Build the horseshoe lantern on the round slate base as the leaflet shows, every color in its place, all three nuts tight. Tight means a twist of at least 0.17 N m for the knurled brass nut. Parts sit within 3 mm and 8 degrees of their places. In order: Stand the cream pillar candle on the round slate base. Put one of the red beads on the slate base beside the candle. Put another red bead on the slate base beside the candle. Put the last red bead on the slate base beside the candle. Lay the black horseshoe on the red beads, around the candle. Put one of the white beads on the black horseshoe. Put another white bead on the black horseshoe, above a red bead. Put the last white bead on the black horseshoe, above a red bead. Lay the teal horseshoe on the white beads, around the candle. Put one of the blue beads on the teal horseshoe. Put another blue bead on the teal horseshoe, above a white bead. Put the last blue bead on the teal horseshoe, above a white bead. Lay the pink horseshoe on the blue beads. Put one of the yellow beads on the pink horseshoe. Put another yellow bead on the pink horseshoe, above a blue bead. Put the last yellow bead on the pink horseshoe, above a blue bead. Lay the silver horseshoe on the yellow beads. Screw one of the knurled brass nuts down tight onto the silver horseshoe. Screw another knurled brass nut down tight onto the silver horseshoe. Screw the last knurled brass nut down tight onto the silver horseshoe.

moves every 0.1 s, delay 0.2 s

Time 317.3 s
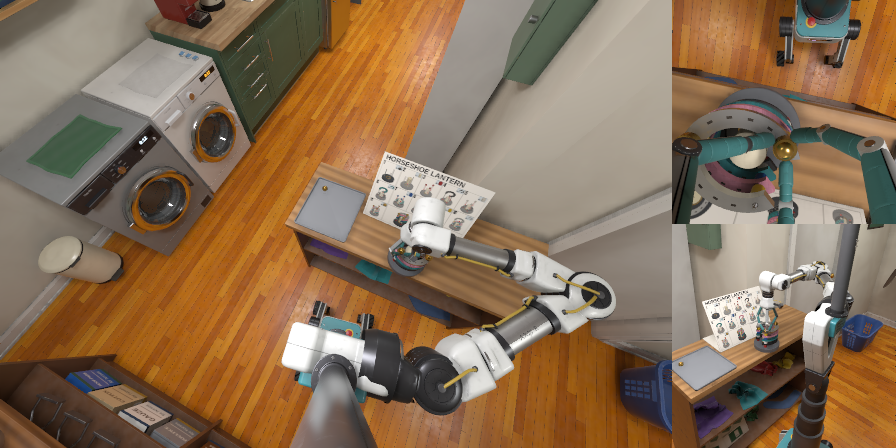C565 R556718319500600500425500567028t500480698i518507699m481513699e632647269

hold
R499492499t500499500m500499500
R499482499
R499472499t500499500
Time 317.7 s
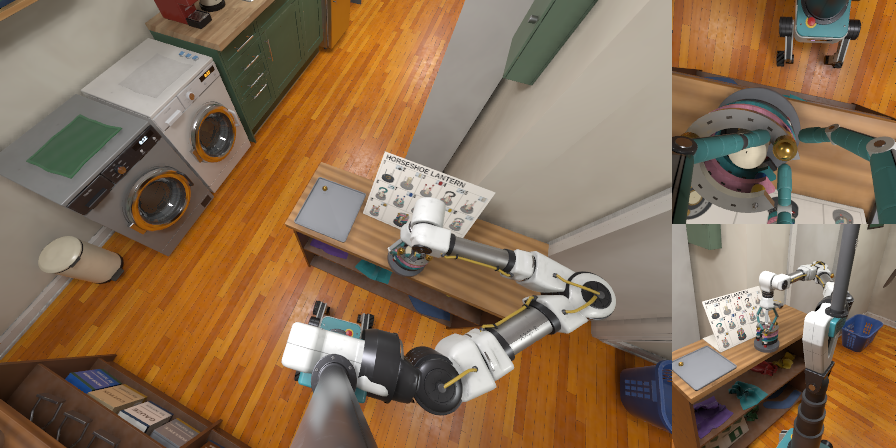C565 R556718319500600499425500566036t500476699i522512699m479513699e632647269

R498466499
R498472499
hold
R498494499500500500500
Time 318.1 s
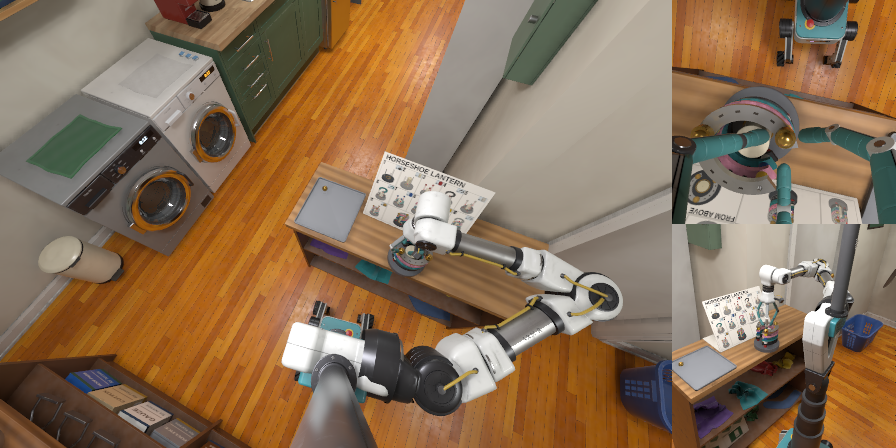C565 R556708319500600500425500567036t500476699i521512699m479512699e631642268

Ri500501500
hold
hold
B500505499
B502517495
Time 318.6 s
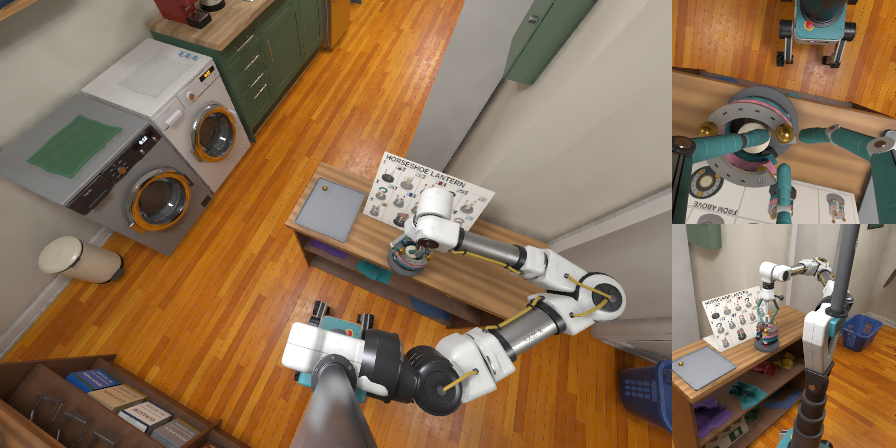C565 R556707319500600500425500567036t500476699i521512699m479512699e631641268

R497499500 B503532491
B504545488
B505554485
B507558483
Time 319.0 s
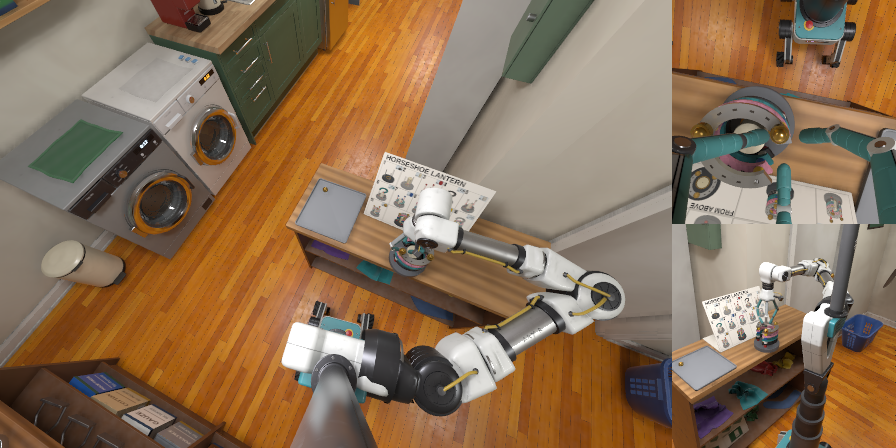C565 R552707320499600500425499567036t500476699i521512699m479512699e622641272

B507558484
B506553485
B504544487
B503532490
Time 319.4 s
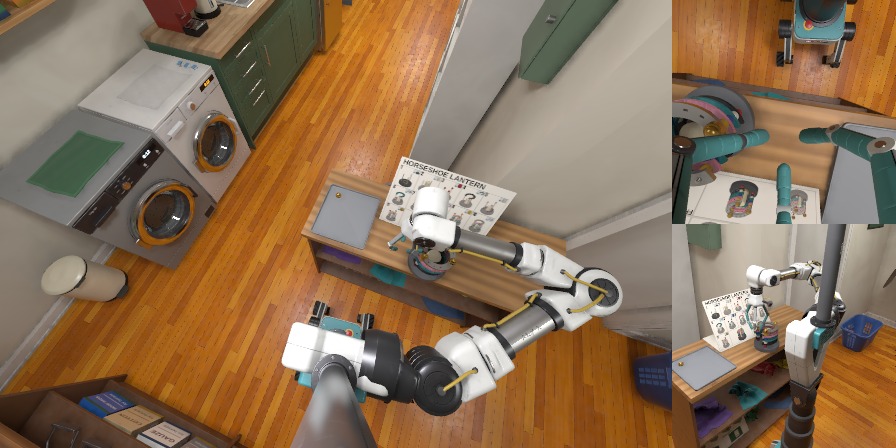C565 R555707319501600500425501566036t500476699i521512699m479512699e628641270

B502518495
hold
hold
hold
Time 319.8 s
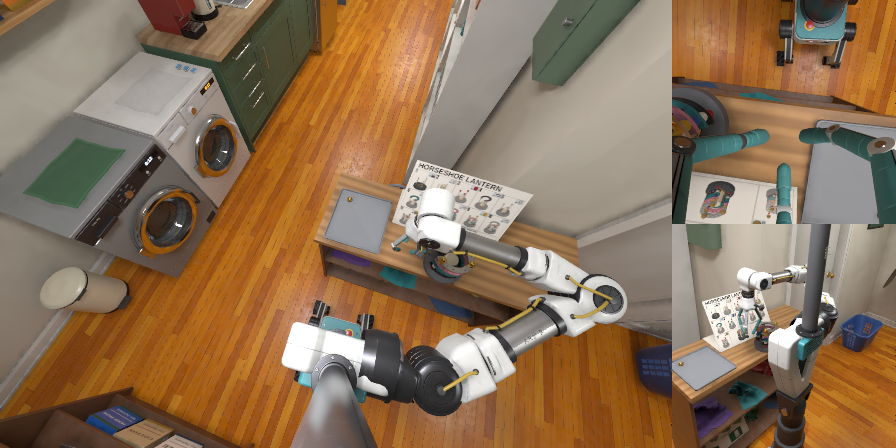C565 R559706318501600500425501567036t500476699i521512699m479512699e637642266

hold
hold
hold
hold
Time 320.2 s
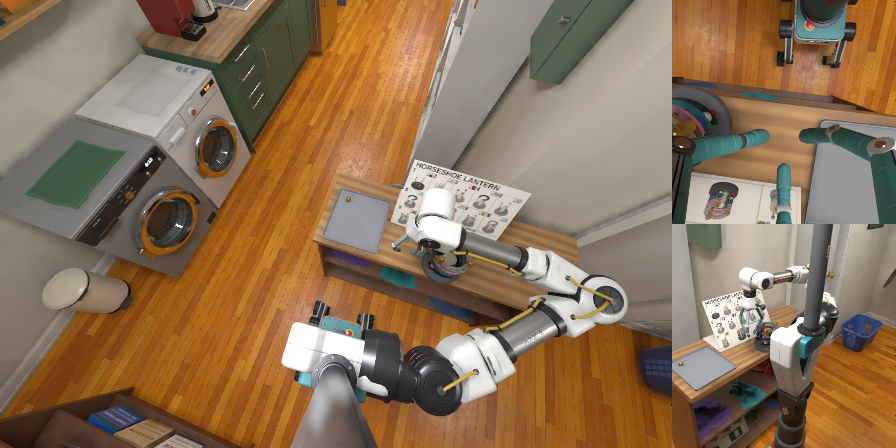C565 R557707319500600500425500567036t500476699i521512699m479512699e631642268

hold
hold
hold
R495491505t500501500i499499500m501499500
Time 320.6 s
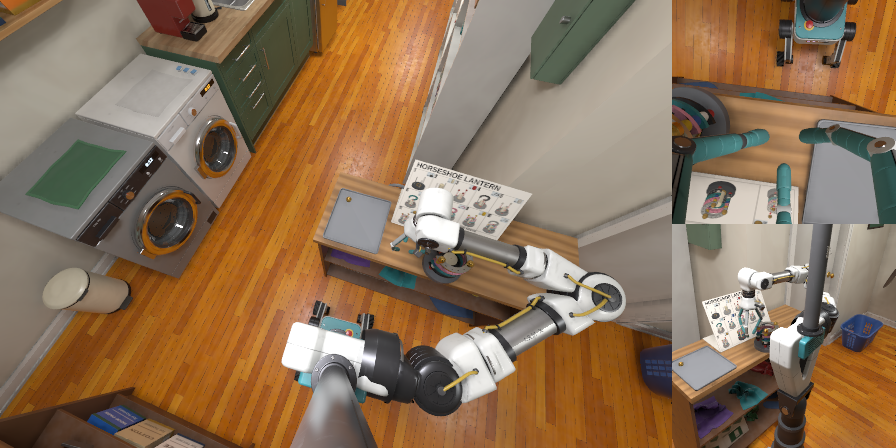C565 R556707319500600500425500567036t500476699i521512699m479512699e631642268

R489484514t500506498i493496498m507496498
R480484529500496500500t500502500i498499500m502499500
R472491542500491500500t500498501i501501501m499501501
R468499551500481500500
